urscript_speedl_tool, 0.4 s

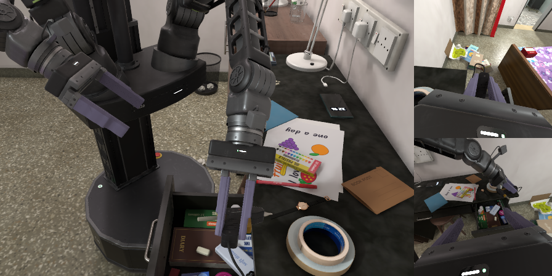R -154 331 511, 78 62 -11, -6 -11 -99, 110. L 40 430 310, -16 66 -74, -98 0 21, 26. Camera 676, 0 61 79, 100 0 0

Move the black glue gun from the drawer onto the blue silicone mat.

speedl(in_tool([0.000, 0.000, 0.000, 0.00, 0.00, 0.00]), a=5) # right
rq_move(0) # right
speedl(in_tool([-0.055, -0.081, -0.114, 0.11, 0.00, -0.09]), a=5) # left
rq_move(255) # left
